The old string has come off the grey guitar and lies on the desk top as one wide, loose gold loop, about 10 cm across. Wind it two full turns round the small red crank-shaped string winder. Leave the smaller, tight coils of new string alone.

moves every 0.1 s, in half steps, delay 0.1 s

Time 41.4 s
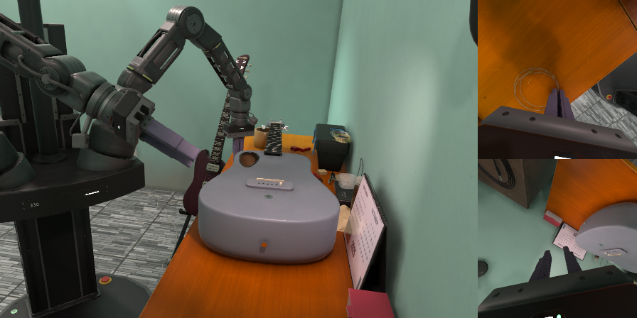C520 R481560409586549489476560576029e346492430 L501629595500600500406500467004e457503552

L484502538500556502500
L486502538500556502500
L486502538500558500500
L488502538500556498500
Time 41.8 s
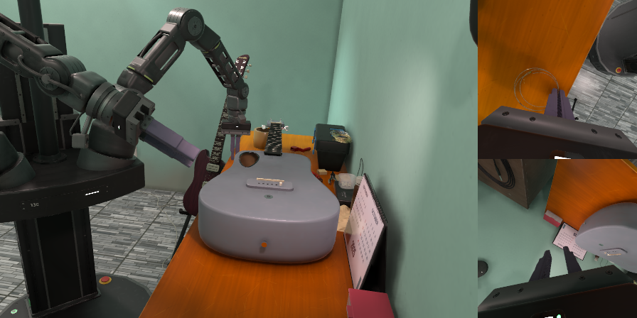C520 R481560409587549489476560576029e346492430 L499629602500600499400500510004e457505556

L490502537502556500500
L494502540502556500500
L496502538500556500500
L496502538500556500500e495514525
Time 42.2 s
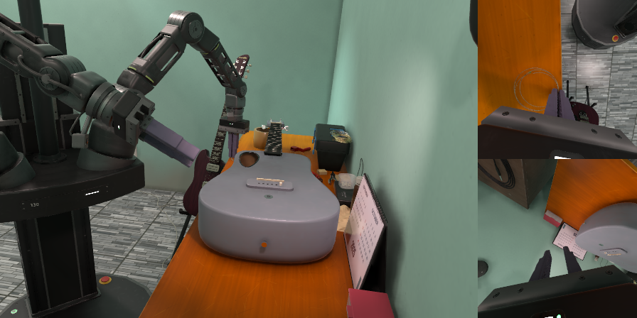C520 R481559409587549489476560576029e346492430 L497629609500600499414500551004e457507560

L498502538500556500500
L499502535502556498500
L502504531502554498500
L501502523500540498500
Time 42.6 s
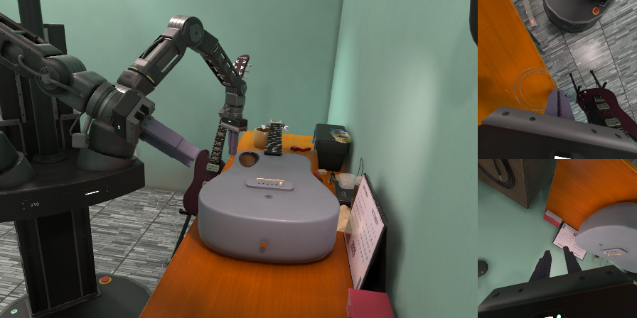C520 R481559409587549489476560576029e346492430 L497629617499600499443500582004e456510565

L501504515500524498500
L501504506502512498500
hold
hold
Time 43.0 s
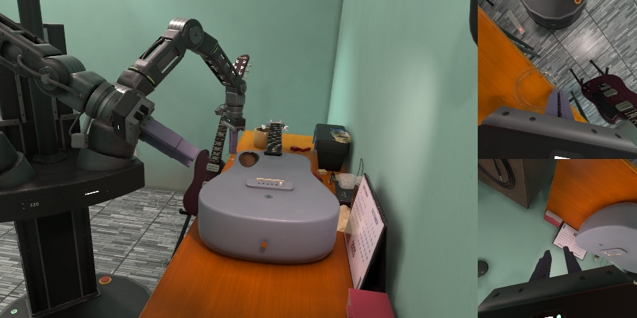C520 R481559409587549489476560576029e346492430 L497629619499600499458501591004e456511566

hold
hold
R498498500481488502500 L501502504500500500538
R498498500460476506500 L501500504
R498500500445470507500
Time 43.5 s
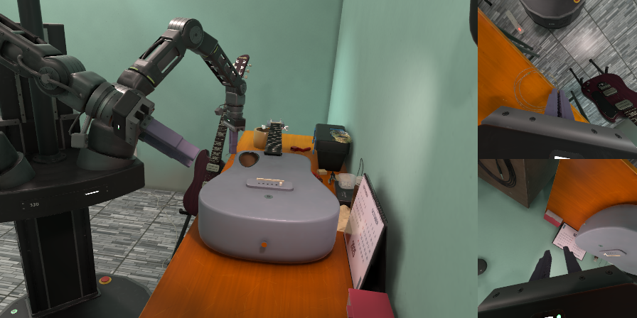C520 R481559409586549490470567568029e345492429 L497629619499600499458501591004e456511566

R500498502437466507500
R498498500435464507500
R496498499433462508500 L498496500
R496500499433462508500 L496486499
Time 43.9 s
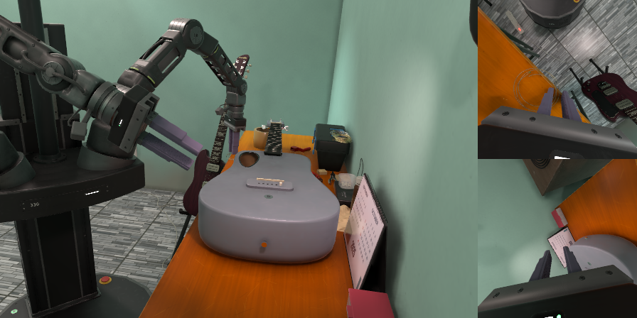C520 R481560409587549489454586520029e346492430 L497629620499600499458500591030e456511566

R498498500435462509500 L498472498502502498500
R498498498435464509500 L500466500514520493500
R496498497435464507500 L504466499527542489500
R498498502435462507500 L509462496535558489500
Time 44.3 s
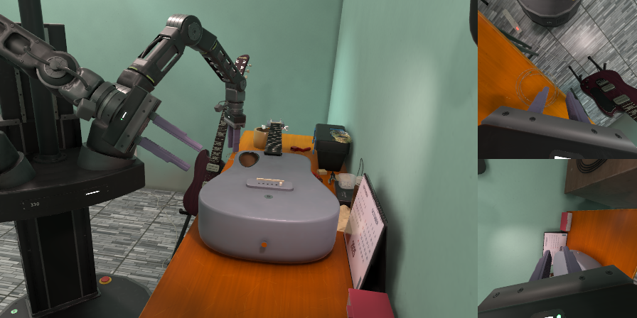C520 R481559409586549489451578461029e346492430 L498623620503600507468495595042e452504560

R498500498435464509500 L511460494539566490500
R498498498435464509500 L516462493540568492500
R498498500435462509500 L520468494540568494500
R498498500435462509500 L522472492542566496500
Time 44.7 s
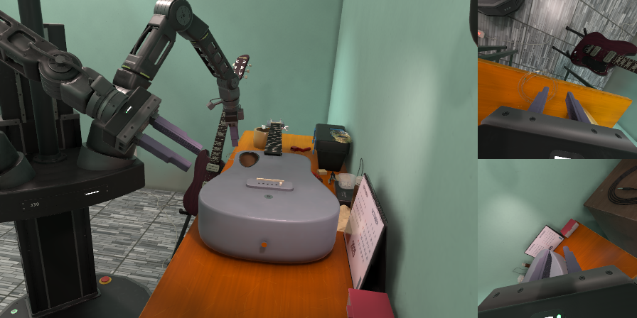C520 R481559409586549489465543417029e346491431 L501615618519593531516466593042e446495548

R498498500439466508500e504496509 L522476492542562496500
R498498500460476504500 L515484495529542498500
R498498502479488502500 L506492499514520501500
R496500499487494501500 L504496499508510500500
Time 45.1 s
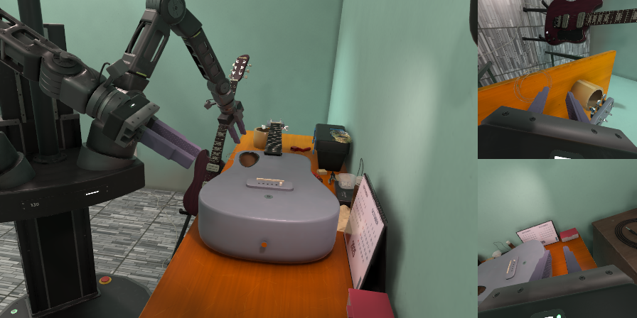C520 R481559409587549489484506401029e346491432 L505611617535583544547445568042e444492544

R498498500490496500500 L502498498506508499500
R498498500492496500500e503496505 L503496496506508499500
R496500499490494500500 L504496499508510500500
R498498502490494500500 L502498498508510502500
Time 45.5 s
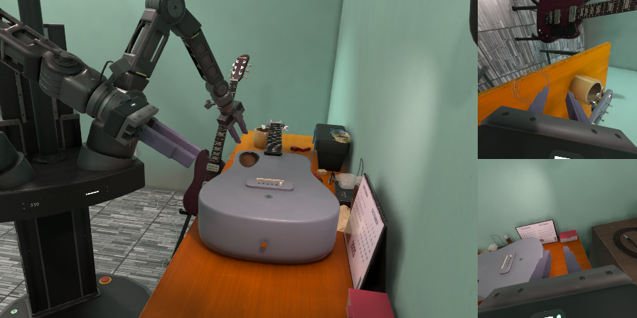C520 R481559409586549489489498401029e346491433 L506611617538581545552441562042e444492544

R496500499490494500500 L502496498508508502500
R498500500489494502500 L503496496508508502500
R498498500489494502500 L502496498510508500500
R498498500490494500500 L504496499510508500500
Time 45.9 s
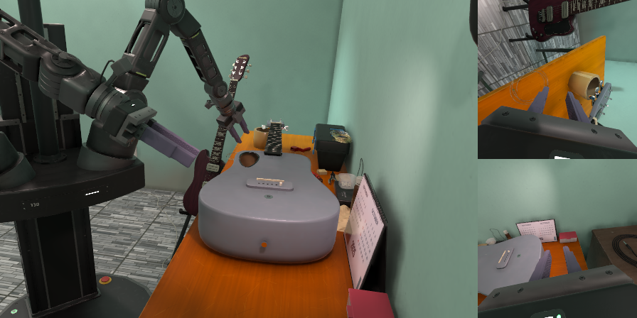C520 R481559409586549489494489401029e346491432 L507610616541579547557438554042e444492544

R498498500490494500500e503498505 L504496499508510502500
R498500500473484504500e499502494 L511496494520524502500
R498498502448472505500 L522494492538542506500e514504501
R496498497437466507500 L529496490549552508500e526512501
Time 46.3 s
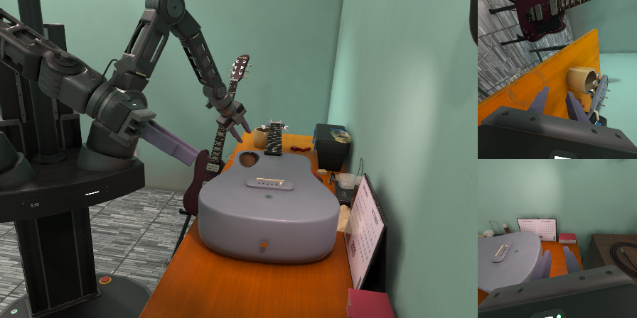C520 R481559409586549489505471404029e345492429 L509610616546573550565434538042e444492544

R497496495435464509500 L540500486561562513500e538520504
R501496504433460508500 L544504487569564514500
R496500499435462509500 L535508489562554515500
R496500499435464507500 L530512492562548515500
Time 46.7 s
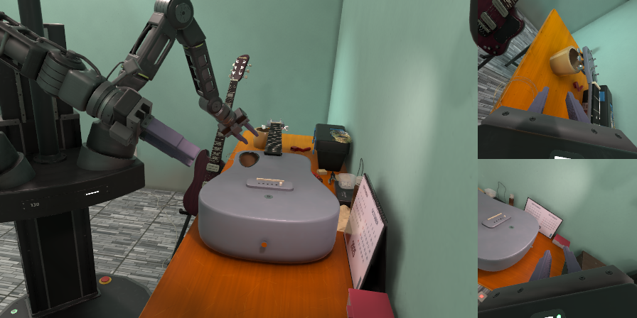C520 R481559409586549489532430436029e346492431 L517611614561556555575438480042e454498546

R498498500435464507500 L530518492564546515500
R498500498435462509500 L530522492566544518500
R498498502435462509500 L528526494568542518500
R496500499447472507500 L520524494556534514500
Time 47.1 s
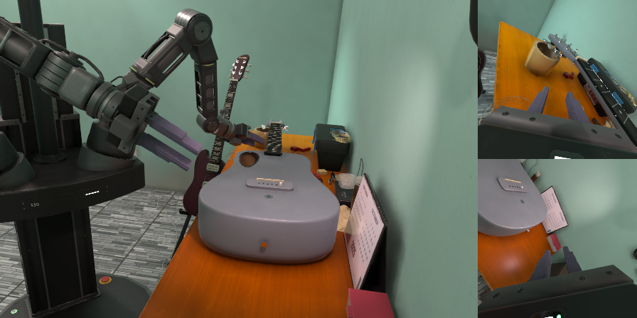C520 R481559409586549489548413489029e345492430 L524616612574539555566472431042e470512547

R496498499467482503500 L513514497539522508500
R498498502484490501500 L506506499520510502500
R496500499496496501500 L500500498506504499500
R498498500
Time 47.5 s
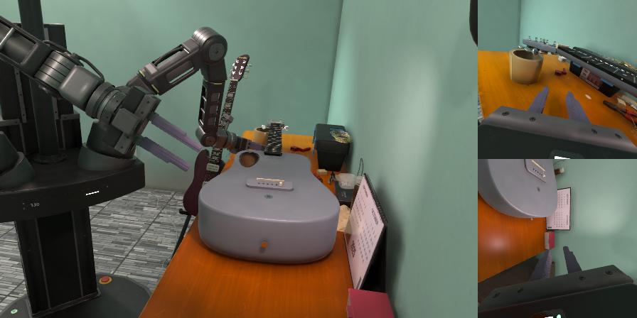C520 R481560409587549489550415515029e345492430 L527619611580530552556495417042e476519547

hold
hold
L527500520
L555504540
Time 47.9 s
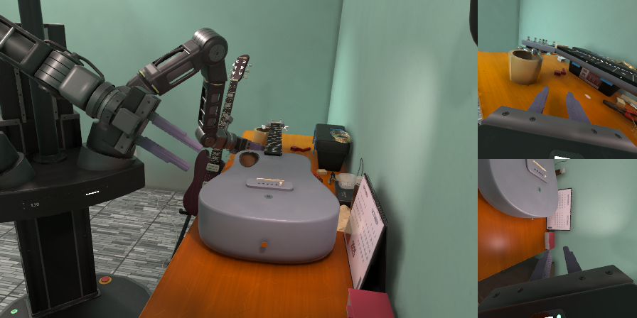C520 R481559409586549489550415515029e345492430 L528619612580530552556495417042e476520547

L565504548
L564502548
L562502546
L558504543e512530513
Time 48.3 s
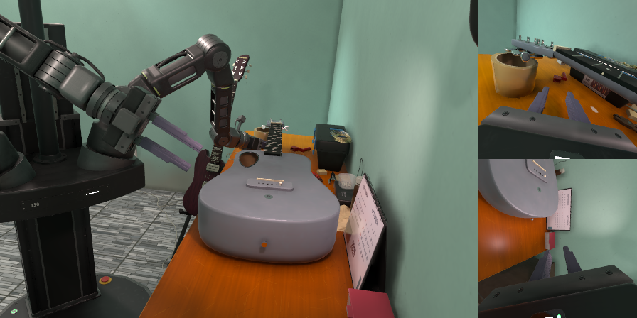C520 R481559409586549489550415515029e345492430 L542620623580529552556495417042e480526549

L550508537e509530514
L541512531e510530510
L530512521e509528508
L521508515
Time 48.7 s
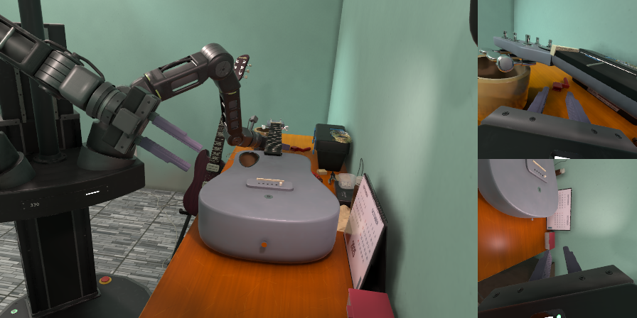C520 R481559409586549489550415515029e345492430 L553623630580529552556495417042e482533551

L514506513
L510506510
hold
hold
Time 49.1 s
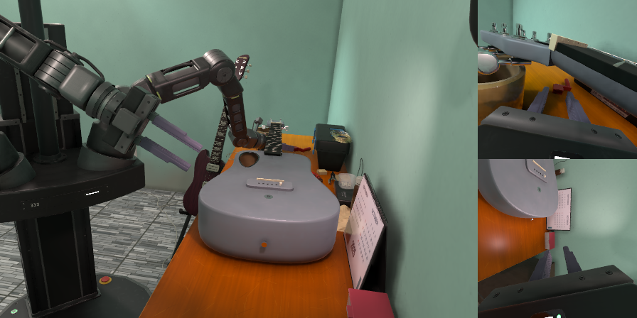C520 R481559409586549489550415515029e345492430 L557625633580530552556494417042e482536552

hold
L511498508
L519500516
L519502516
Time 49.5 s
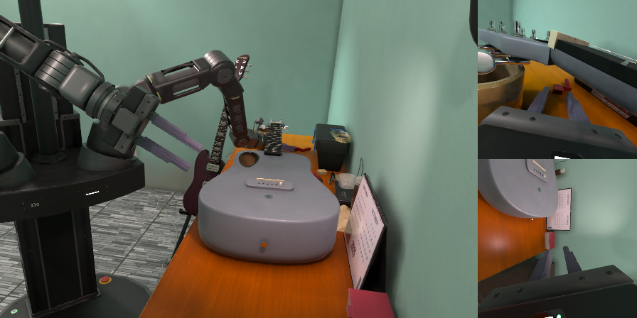C520 R481559409586549489550415515029e345492430 L559625634580529552556494417042e483537553

L516500513
L510498510
L505498505
L502496502
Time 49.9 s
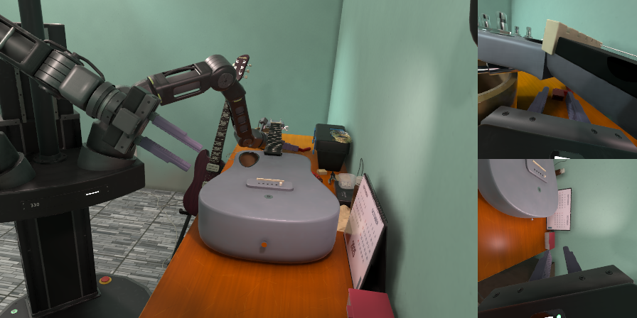C520 R481559409586549489550415515029e345492430 L562625637580530552556494417042e483539553

hold
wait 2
L498498500502500500460
L498498500502500500460
L498498500500500500460
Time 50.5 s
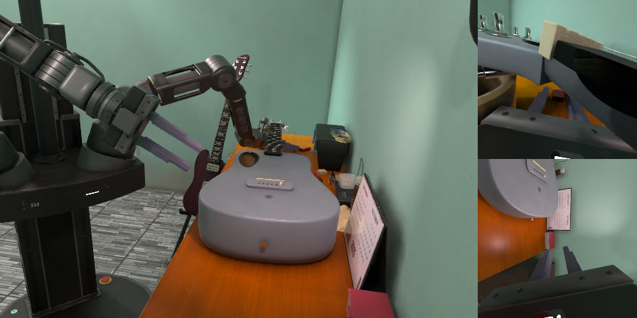C520 R481559409586549489550415515029e345492430 L562625637580529552556495417042e483540553

hold
L498498502500500500464
hold
L498500500
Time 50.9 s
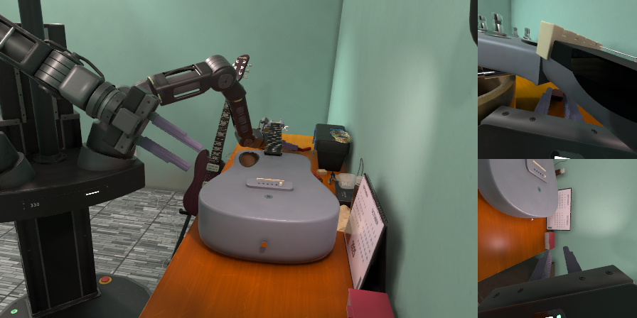C520 R481559409586549489550415515029e345492430 L562625637580529552556495417026e483540553

hold
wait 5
L478496487
L457492473
L441480461e486450489
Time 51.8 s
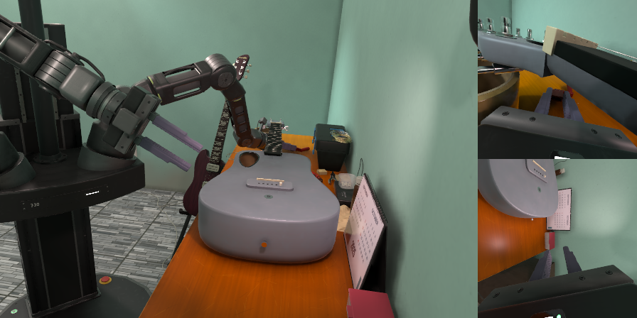C520 R481559409586549489550415515029e345492430 L558625634580530553556495417026e483536552

L426470452e480440488
L411466438498500498500e475436484
L400464430499500496500e471434484
L389464434502502502500e464434486
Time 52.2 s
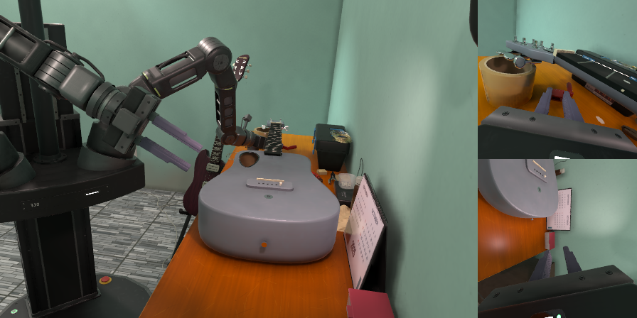C520 R481559409586549489550415515029e345492430 L539618621580529553557494418026e477522548

L389468444508502512500e458434487
L413470468511502517500
L441472488510504519500
L453472498510502520500
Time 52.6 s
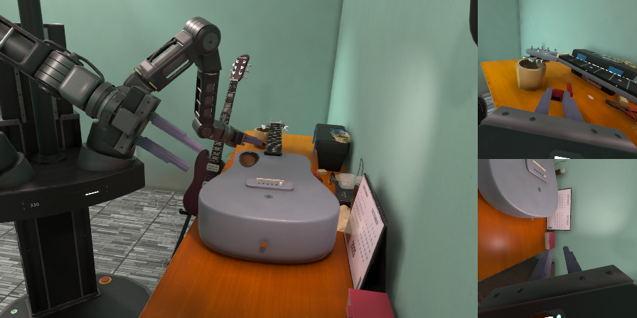C520 R481559409586549489550415515029e345492430 L520612613577535553555507417026e468509546

L455472499510502520500
L456474497510502520500e467462473
L466470497507502514500e480470461
L482468498505500507500e476474468
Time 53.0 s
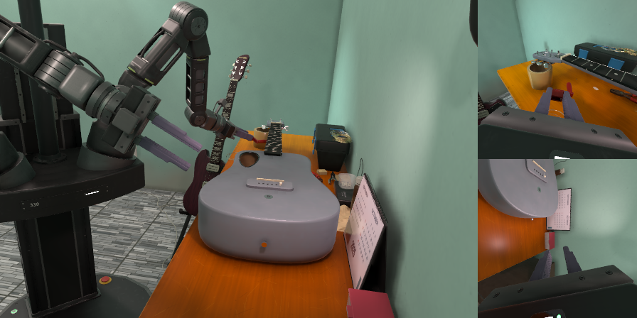C520 R481559409586549489550415515029e345492430 L511606612572542555552520417026e460500541

L487468501503498505500e472474476
L488468500501498504500e470474475
L488468500501500504500e470476475
L488470500501500504500e478482469
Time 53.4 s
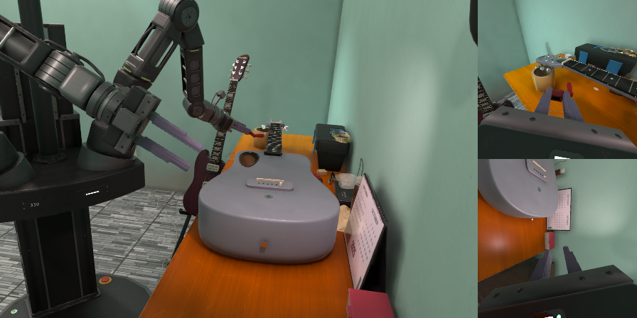C520 R481559409586549489550415515029e346492430 L509600612570545556551523417026e453494535

L486468499499500504500e491488455
L488466500501498504500e506494440
L493450496500498502500e519506408
L501416486494500499500e517516369
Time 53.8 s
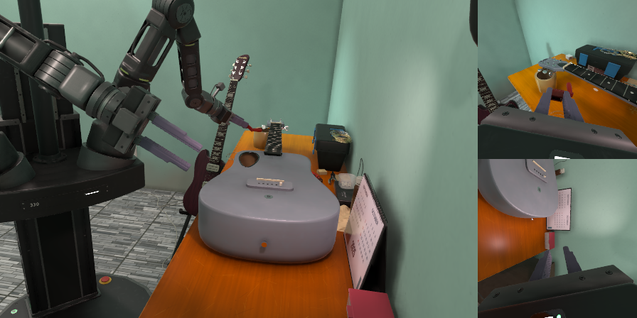C520 R481559409586549489550415515029e346492430 L507592611568547556551524417026e454493521

L510390471488502498500e492514361
L523388448485506495500e483522374
L536402424483514492500e495540385
L548428398481522492500e491538408
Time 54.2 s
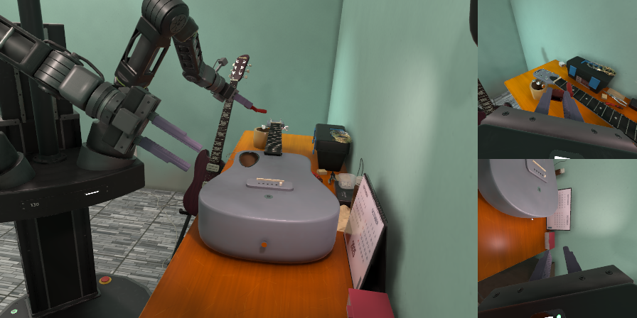C520 R481559409586549489550415515029e346492430 L513569600573551546546514412026e452499492

L554454380483528492500
L553472372485534493500
L550484367489538494500
L547490365493542494500
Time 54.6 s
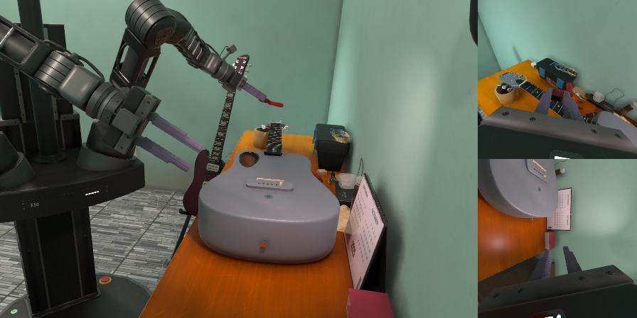C520 R481559409586549489550415515029e346492430 L525562572583551522524503403026e445503479

L541494361495544493500
L533496360499546494500e460494486
L526494358504550493500e461494490
L516492356506552493500e457488499
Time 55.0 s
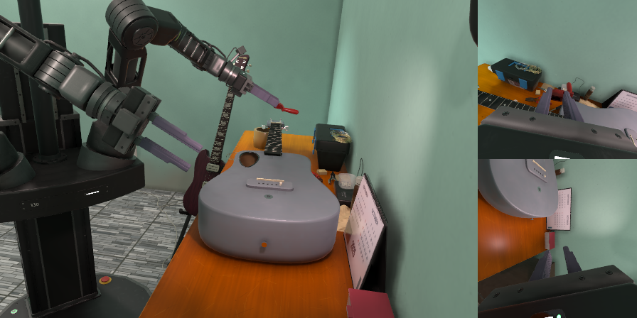C520 R481560409586549489550415515029e346492430 L533560541588547493490503401026e435503474

L508490355506552493500e457486501
L498488354506552493500e455480511
L491490357506552493500e454472523
L485490358499550496500e460468537
